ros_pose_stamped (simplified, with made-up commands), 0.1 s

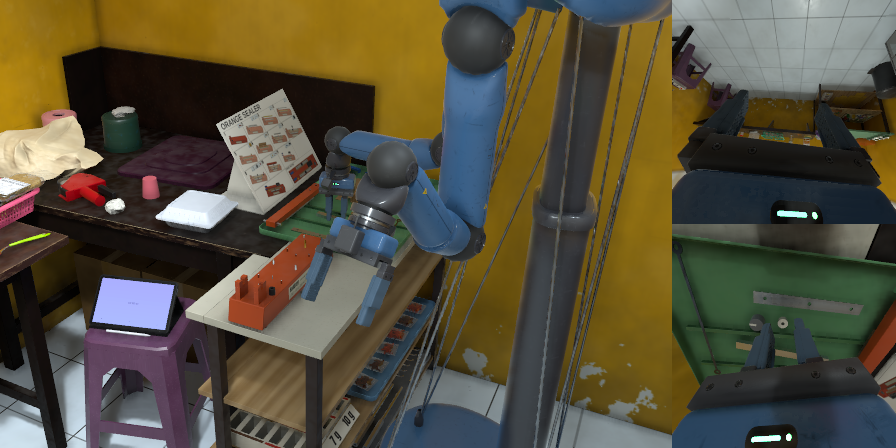R 446 -323 67, 1 0 -100, 100 10 1, 30. L 227 543 355, 23 51 -82, -91 41 0, 94. Base. Camera 18 1402 932, 22 -87 -45, -97 -25 2
right_pose: {position: {x: 0.4464, y: -0.3233, z: 0.0670}, orientation: {x: 0.671, y: 0.741, z: 0.004, w: 0.002}}
right_gripper: {position: 0.0298}
left_pose: {position: {x: 0.2273, y: 0.5434, z: 0.3546}, orientation: {x: -0.520, y: 0.801, z: 0.160, w: 0.249}}
left_gripper: {position: 0.0940}
base: {forward: 0.0000, left: 0.0000, turn_left: 0.000}

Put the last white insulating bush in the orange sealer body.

right_pose: {position: {x: 0.4447, y: -0.3336, z: 0.0602}, orientation: {x: 0.680, y: 0.733, z: 0.004, w: 0.002}}
left_pose: {position: {x: 0.2271, y: 0.5435, z: 0.3545}, orientation: {x: -0.520, y: 0.801, z: 0.160, w: 0.249}}
